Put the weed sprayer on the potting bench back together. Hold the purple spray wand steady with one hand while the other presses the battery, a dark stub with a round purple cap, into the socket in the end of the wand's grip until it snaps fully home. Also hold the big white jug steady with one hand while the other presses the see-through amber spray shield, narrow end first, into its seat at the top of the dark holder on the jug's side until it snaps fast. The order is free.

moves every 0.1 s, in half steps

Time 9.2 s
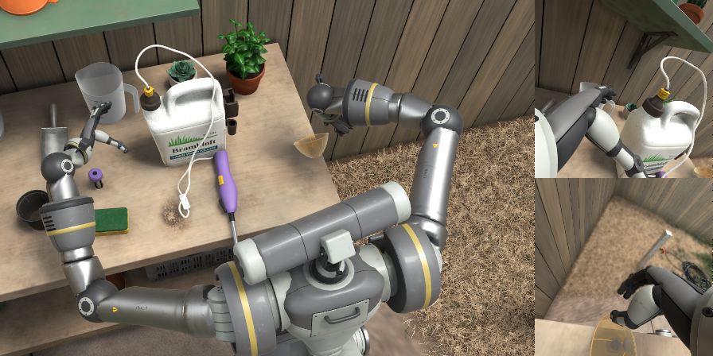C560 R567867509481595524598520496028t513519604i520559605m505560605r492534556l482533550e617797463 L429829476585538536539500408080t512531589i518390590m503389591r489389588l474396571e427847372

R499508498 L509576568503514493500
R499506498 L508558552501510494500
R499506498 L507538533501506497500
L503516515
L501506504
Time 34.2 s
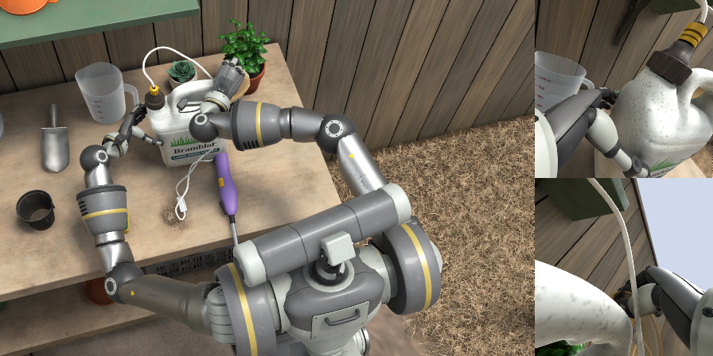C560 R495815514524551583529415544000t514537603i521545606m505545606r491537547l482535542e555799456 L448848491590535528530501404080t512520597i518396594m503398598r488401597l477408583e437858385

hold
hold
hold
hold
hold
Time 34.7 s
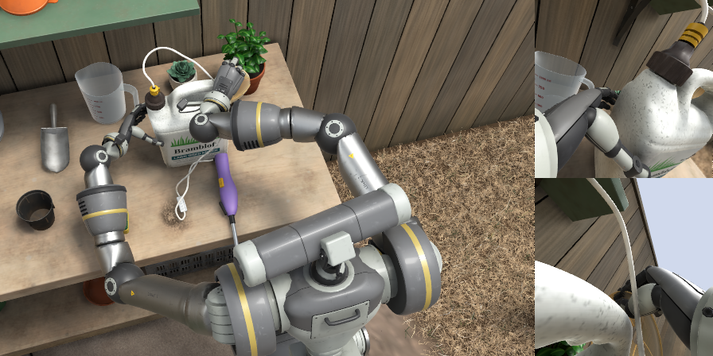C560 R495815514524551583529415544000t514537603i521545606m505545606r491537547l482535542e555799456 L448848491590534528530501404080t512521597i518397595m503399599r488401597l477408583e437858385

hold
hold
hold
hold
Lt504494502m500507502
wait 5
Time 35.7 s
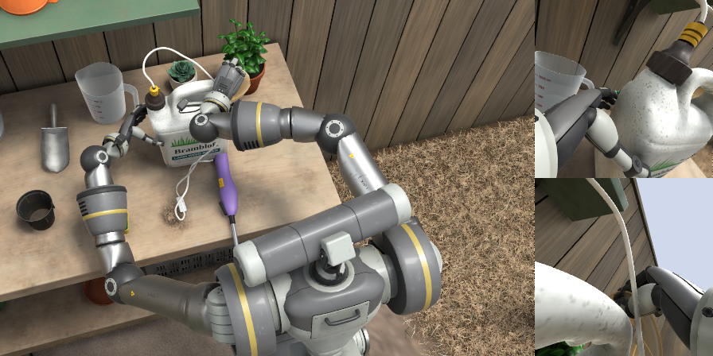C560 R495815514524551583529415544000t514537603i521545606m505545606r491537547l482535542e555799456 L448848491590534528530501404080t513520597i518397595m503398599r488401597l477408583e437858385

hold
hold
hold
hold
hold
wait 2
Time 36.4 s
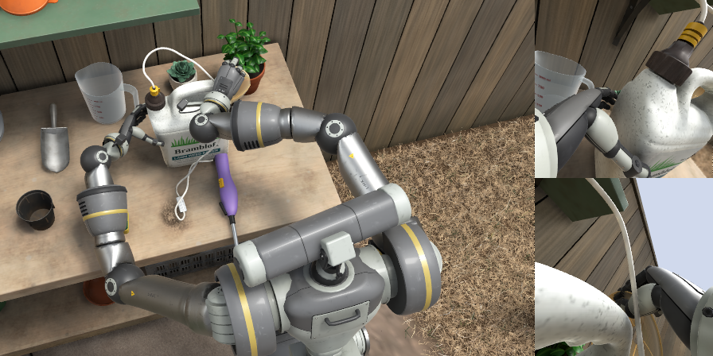C560 R495815514523551583529415544000t514537603i521545606m505545606r491537547l482535542e555799456 L448848491590534528529501404080t513520597i517397595m503398599r488401597l477408583e437858385

hold
hold
hold
hold
hold
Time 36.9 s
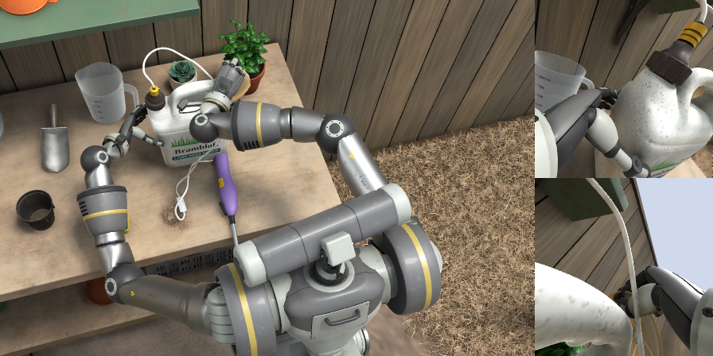C560 R495815514523551583529415544000t514537603i521545606m505545606r491537547l482535542e555799456 L448848491590534528529501404080t513520597i517397595m503398599r488401597l477408583e437858385

hold
Lt503496502r501503501
hold
hold
hold
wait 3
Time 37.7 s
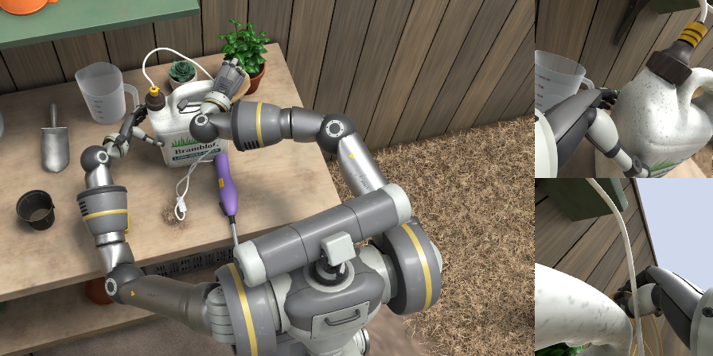C560 R495815514523551583529415544000t514537603i521545606m505545606r491537547l482535542e555799456 L448848491590534528529501404080t512521597i517397595m503398599r488402597l477408583e438858385

hold
hold
hold
hold
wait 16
Lt505496502m500508503r500502501
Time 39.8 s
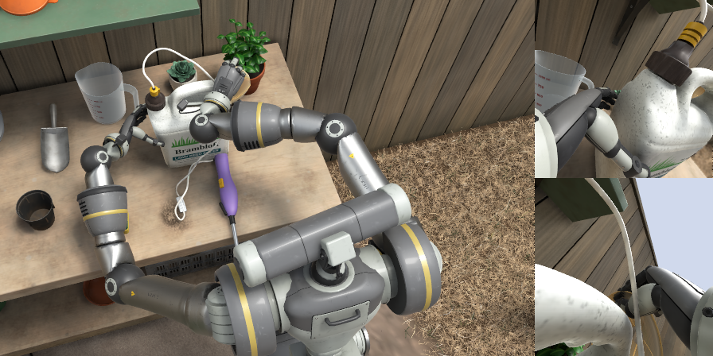C560 R495815514523551583529415544000t514537603i521545606m505545606r491537547l482535542e555799456 L448848491590534528529501404080t512521597i517397595m503398599r488402597l477408583e438858385

hold
hold
hold
hold
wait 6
R498536508
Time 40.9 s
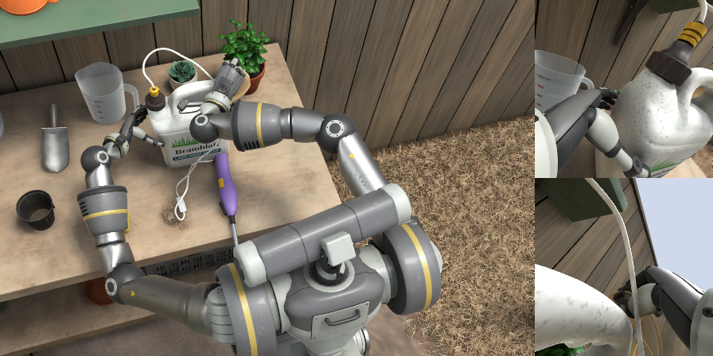C560 R495815514523551583529415544000t514537603i521545606m505545606r491537547l482535542e556799456 L448848491590534528529501404080t512521597i517397595m502399599r488402597l477408583e438858385

R497540507
R498542504
R497546502
hold
Lt503496501i500507504m499507502
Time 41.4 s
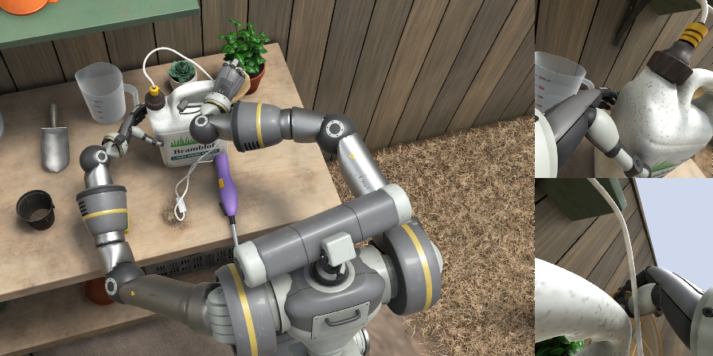C560 R495815513524551583530415544000t515538603i521546607m505546606r491537547l482535543e555799456 L447848491590534528529501404080t513521597i518397595m503398599r488402597l477408583e438858385

hold
Lt500493503i500505503m500506502r501500500
hold
hold
hold
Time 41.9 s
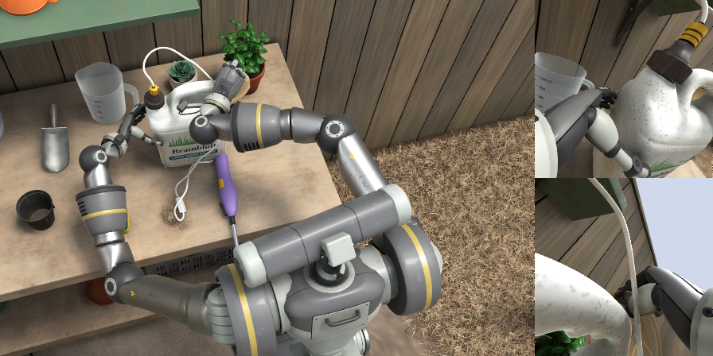C560 R495815513524551582530415544000t515538603i521546607m505546606r491537547l482535542e555799456 L447847490590534528530501404080t513520597i518395594m503398598r489400596l477408583e437858385

Lr501500500
R497544509
hold
hold
hold
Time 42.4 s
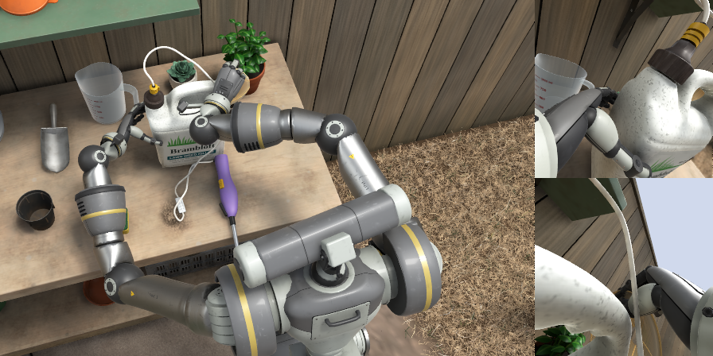C560 R495815513524551582530415544000t515538603i521546607m505546606r491537547l482535542e556799456 L447847490590534528530501404080t514521597i519395594m503398599r489398595l477408583e437857385

hold
hold
hold
hold
hold
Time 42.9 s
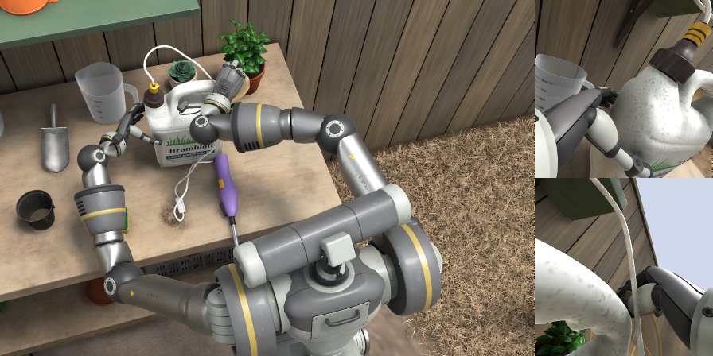C560 R495815513523552582530415544000t515538603i521546607m505546606r491537547l482535543e556799456 L446846490590534528529501404080t515522597i519395594m503398599r490398595l477408583e437857386

hold
hold
hold
Lt497495502i498506503r500501501
hold
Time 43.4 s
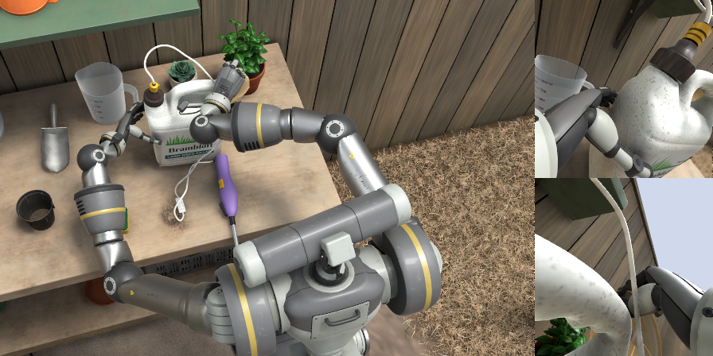C560 R495816514523552582530416544000t515538603i521546607m505546606r491537547l482535543e556799456 L446846491590534528529502404080t516522596i519394593m504397598r490397594l477408583e437857386

hold
hold
hold
hold
hold
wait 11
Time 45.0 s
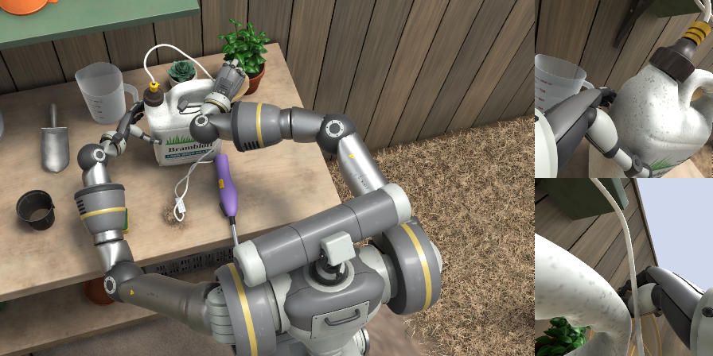C560 R495816514523551582530415544000t515538603i521547607m505546606r491537547l482535543e556799456 L446846491590534528529501404080t514521596i519394593m504397598r490396594l477408583e437857386

hold
hold
hold
hold
hold
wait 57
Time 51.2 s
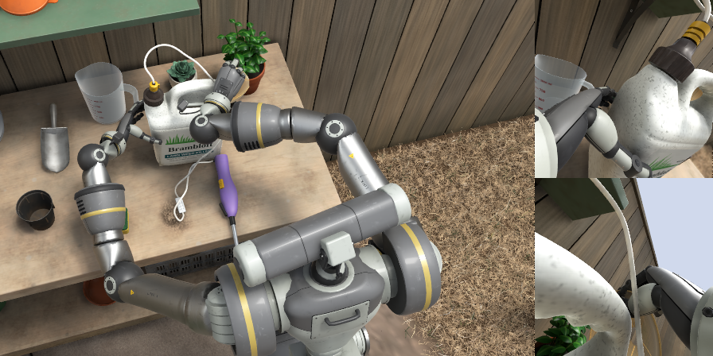C560 R495816514523551582530415544000t515538603i521547607m505546606r491537547l482535543e556799456 L446846491590534528529501404080t514522596i519393593m504396598r490396594l477408583e437857386

hold
hold
hold
hold
hold
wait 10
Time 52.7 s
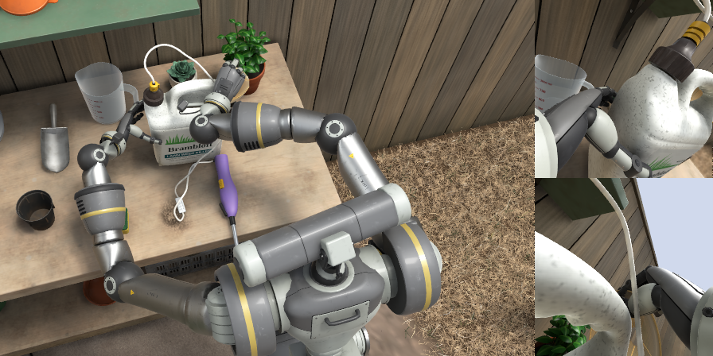C560 R495816514523551582530415544000t515538603i521547607m505546606r491537547l482535543e556799456 L446846491590534528529502404080t514522596i519393592m504396598r490396594l477408583e437857386

hold
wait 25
R493536500 L522524507
R490532499 L519524507
R487528499 L516524506
R488526500 L512522507
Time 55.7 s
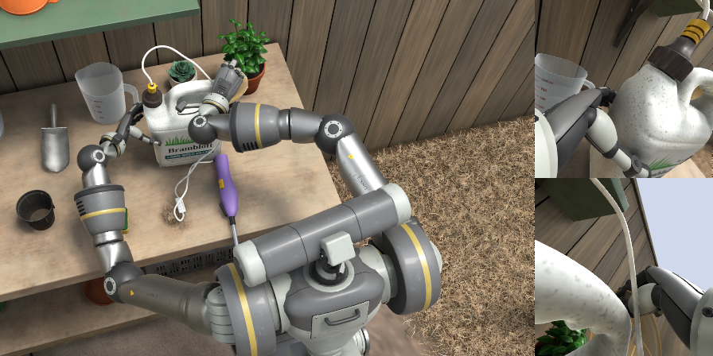C560 R494815513524552582530415544000t515538603i521547607m505546606r491537547l482535543e555799456 L446847490590534528529501404080t513521596i518393592m503396598r490396594l477408583e437857385

R488522500 L510518508
R488520500 L509514506
R490518499 L508514505t501497502i500506504m500507502r500504501
R491514501 L505512504
R491510501 L504510502
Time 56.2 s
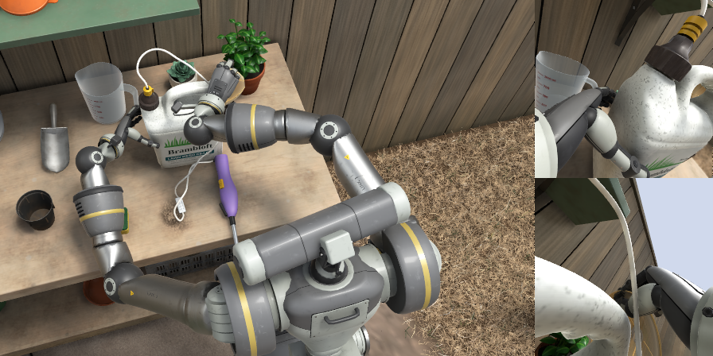C560 R492815512524551583529415544000t515538603i521546607m505546606r491537547l482535542e552799455 L445849490590534527529501404080t511522596i517393593m503396598r489397594l477408583e437858385

R490508499 L501508502t504496502r501500500
R492504498 L498504501
R493502497 L497500499t506495503r500499500
Lr500501501
Lt506494503m500507502
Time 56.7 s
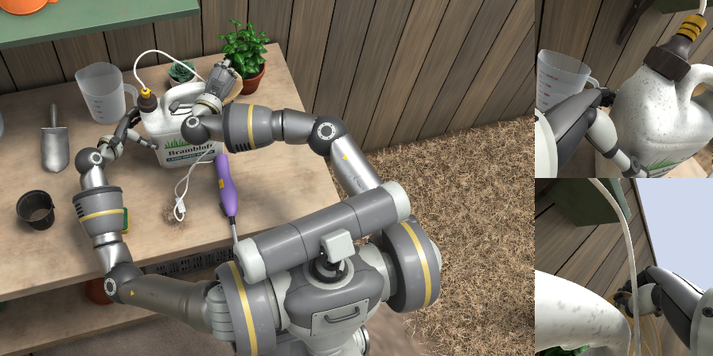C560 R490814512524551583529415544000t514537603i521545606m505545606r491536547l482535543e551799454 L444850490590534527529500404080t510522596i517394593m503397598r489397594l477408583e437858385

R495504496 Lt506492504i501506504r500502501
R495504496
L499502498
R494504494503496501500 Lt507491504r500502501
R495504492506494501500
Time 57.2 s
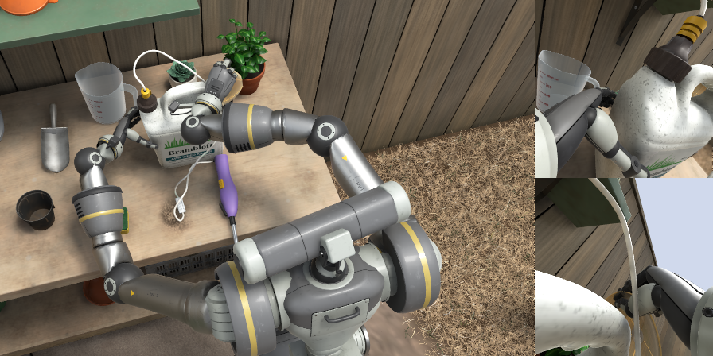C560 R490814512523550583529415543000t514537603i521545606m505545606r491536547l482535543e551799453 L444850490590534527529501404080t511522596i516394594m502397599r489398595l477408583e437858385

R495504492507492500500
R495504492507492500500
R493506493
R493508493
R493514493 L503504501
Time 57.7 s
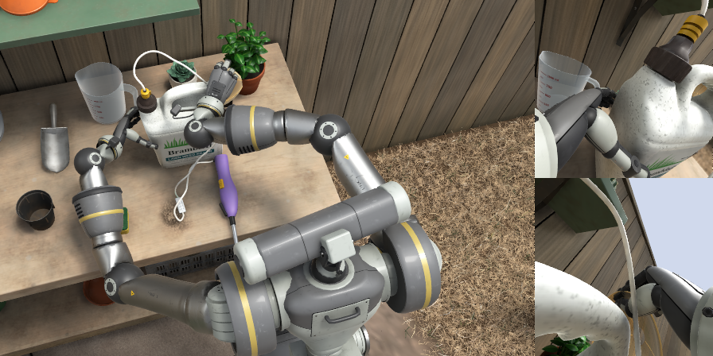C560 R490814512520547586527413541000t514537603i521545606m505545606r491537547l482535543e552799454 L444850490590534528529501404080t512522597i517394594m503397599r489398595l477408583e437858384

R493518493 L503506501
R493524493
R495530492 L506506501t507491504i502505503m499507502r499502501
R496536493
R494540494 L507508503
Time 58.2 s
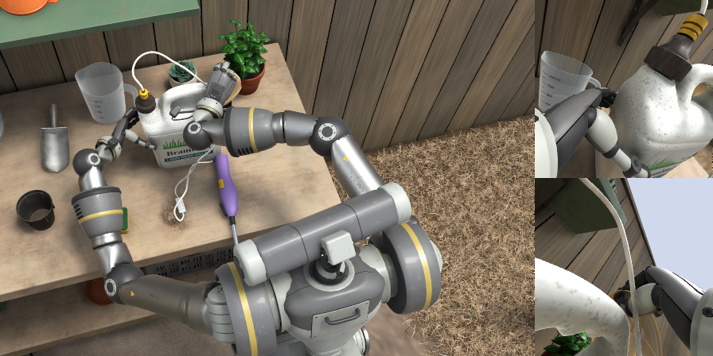C560 R489814511520546587528413540000t515538603i521546607m505546606r491537547l482535543e552799454 L443850489590534528529501404080t512522596i517394593m503397598r489398595l477408583e437858385

R495546496
R495550496 L509508506
R501504504500500500500 L501504504500500500500
R499502506 L501504504t503491504i500505503m498507502
Lt500491504r501501501
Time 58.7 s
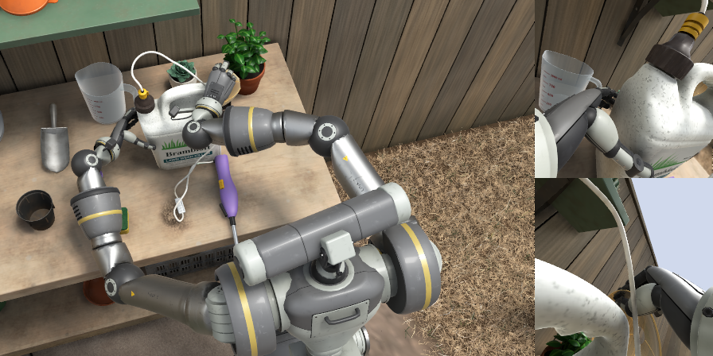C560 R489815511520548585527413542000t515538603i521546607m505546606r491537547l482535542e551799454 L442851489590533527528502404080t516522596i519395594m503398599r488399596l477408583e437858385

hold
hold
Li501504502m500506502r501502501
hold
hold
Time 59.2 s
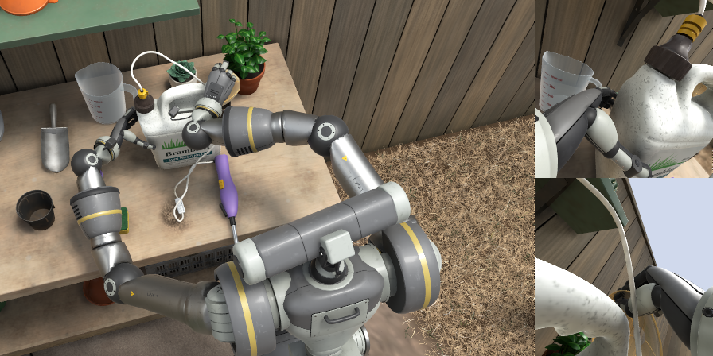C560 R489814511520547586527413541000t515537603i521545606m505545605r491537547l482535542e551799454 L442850489590534527528502404080t514521597i518395593m502397599r488399596l477408583e437858385

R504502502
R503500501 Lt501491504m501507502r501503501
R503496501
R502494499
R502494499
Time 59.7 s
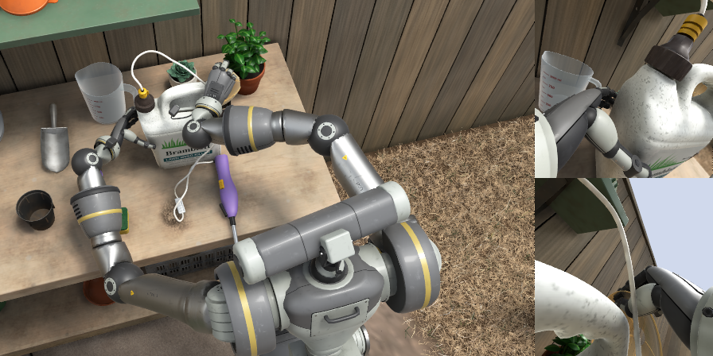C560 R489814512520547586527413541000t515537603i521545606m505544605r491536547l482535542e551798454 L443850490590534527528501404080t514521597i518395593m503397599r489399596l477408583e437858385

hold
R501496497
hold
hold
hold
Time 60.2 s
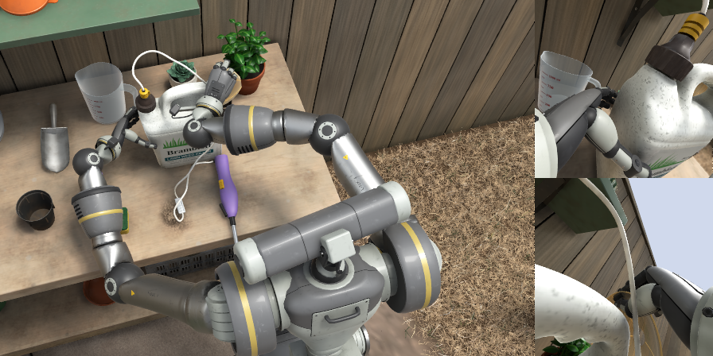C560 R489814512520546586528413540000t514536603i521544606m505544605r491536547l482535543e551798454 L443850490590534528529502404080t514521597i519395594m504397599r489400596l477408583e437858385

hold
Lt500491504i500503502r500502501
hold
R498496497
R498494497
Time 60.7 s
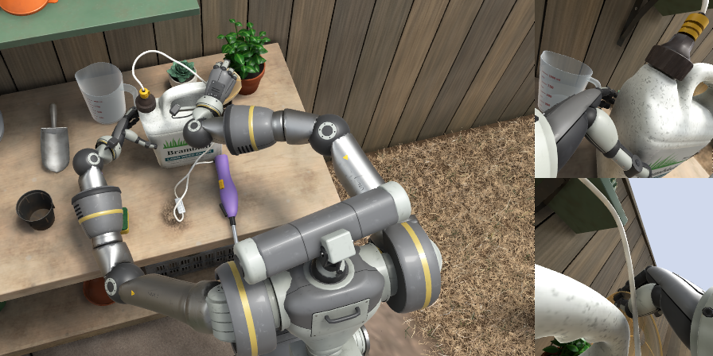C560 R489814512520547586528413541000t514536603i521544606m505544605r491536547l482535543e551798454 L443850490590534528529502404080t514521597i519394593m504397599r489400596l477408583e437858385

R498492497
R498490497
hold
R499494496 Lt499491504
hold
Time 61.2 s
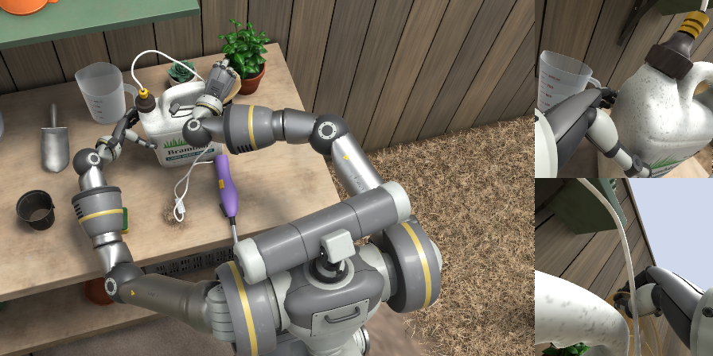C560 R489813512520546586528413541000t514535604i521544606m505544605r491536547l482535543e551797454 L443851490590534527529502404080t514521597i519394593m504397599r489400596l477408583e437858385

hold
hold
hold
hold
hold
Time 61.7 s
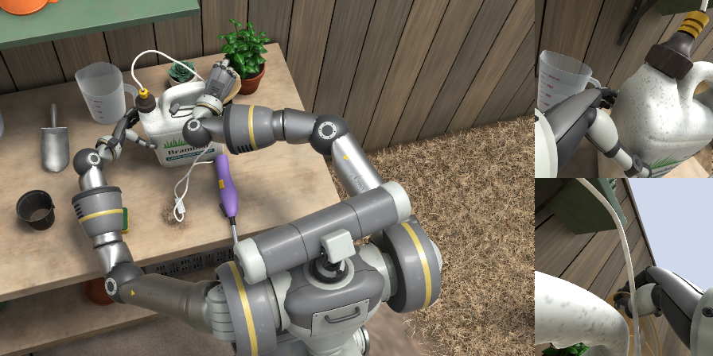C560 R489813512520546586528413541000t514535604i521543606m505544605r491536547l482535543e551797453 L443851490590534527529502404080t514521597i519394593m504397599r489400596l477408583e437858385

hold
R501500497
R501504497
R498506497
R498504497
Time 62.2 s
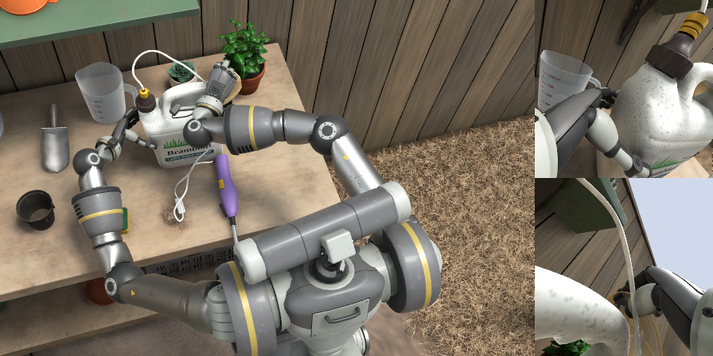C560 R489814512520547586528413540000t514536603i521544606m505544605r491536547l482535543e551798454 L443851490590534527529501404080t514521597i519394593m504397599r489400596l477408583e437858385

hold
hold
hold
R497498495i491474485r500500499
Rt505535477i493479489m498482488r500499501l500500501
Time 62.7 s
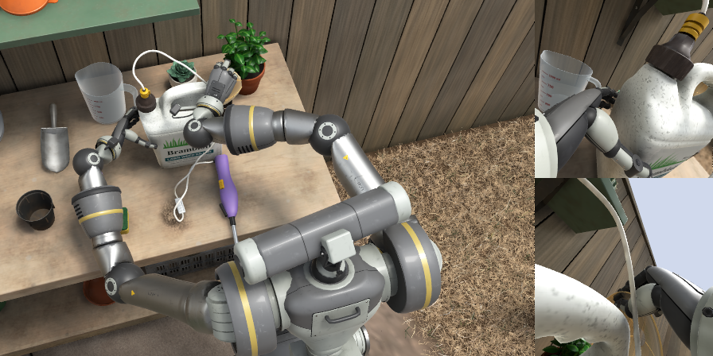C560 R490814512520546586528413540000t514536603i521544606m505544605r491536547l482535543e551798454 L443851490590534527529501404080t514521597i519394593m504397599r489400596l477408583e437858385

Rt501514493i498494496m500496496r501499504l501499505
Rt499494500i499506499m500507499r500499505l501499504
Rt498491501i500509499m500509500r500499504l501498506 Lt498491504
R497498495t498490501i500509499m500508501r500499504
Ri500506500r500500502
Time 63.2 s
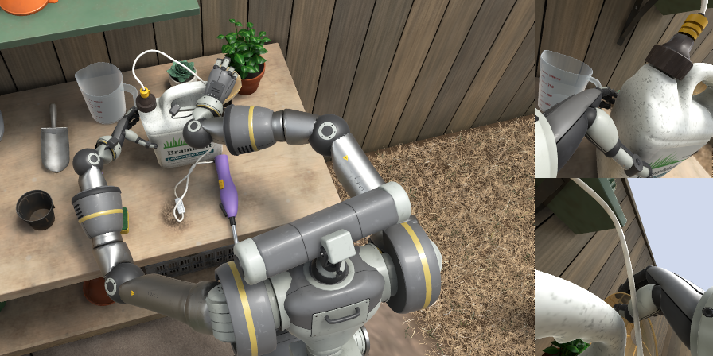C560 R489813512520546586528413540011t513528604i520551605m505552605r491535552l482533549e551798454 L443851490590534527529501404080t514520597i519394593m504397599r489400596l477408583e437858385

Rt500498500i499501500m500501500r500500502
Rm500499500r500500502
hold
hold
Rr500499501
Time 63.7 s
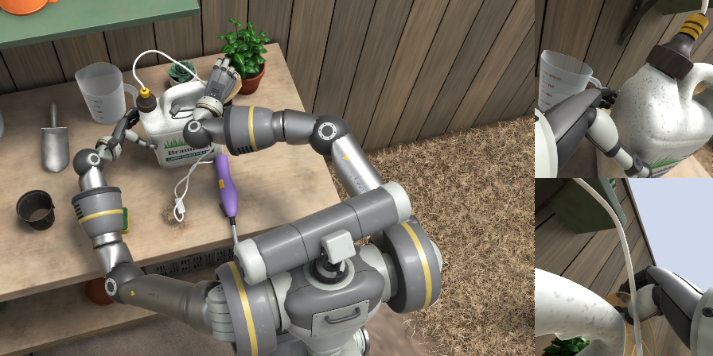C560 R489814512520546586528413540014t513526604i520552605m506552605r491534555l482532550e551798454 L443851490590534528529501404080t514520597i519394593m504397599r489400596l477408583e437858385

R499498498
Lt497491503r501502501
hold
R497498499
hold
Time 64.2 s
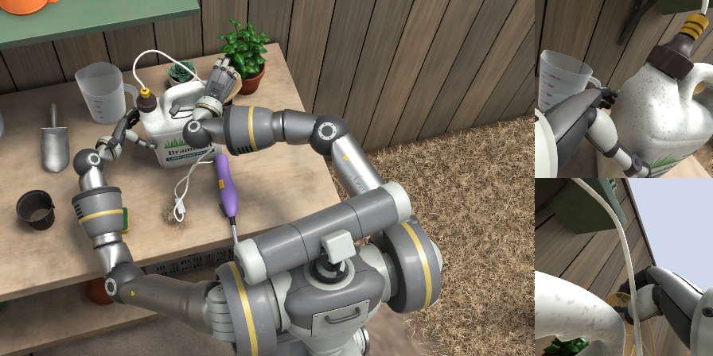C560 R489813511520546586528413540014t513526604i520552605m506552605r492534556l482532550e551798454 L443851490590534527529501404080t514520597i519394593m504397599r489401596l477408583e437858385

hold
R497496499494496502500
R497492499489492505500
R494486499483486506500
R492484498477480508500
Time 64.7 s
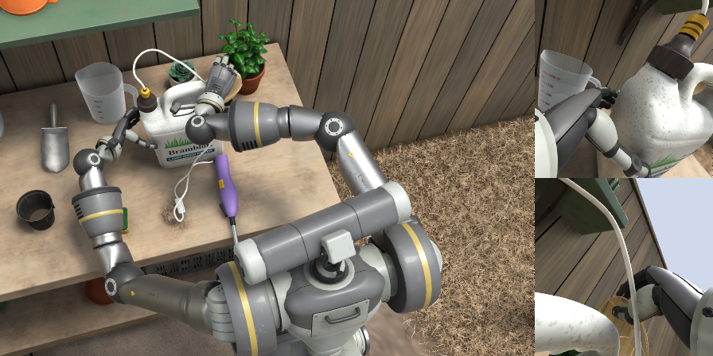C560 R488812511511556582527419551014t513526604i520552605m506552605r492534556l482532550e554796455 L443851490590534527529501404080t514519597i519394594m504397599r489401596l477408583e437858385

R492480498475478509500
R492480498473478510500
R489480498473476510500e536476508
R489480498473476510500e534470504
R492480498473478510500e532476505
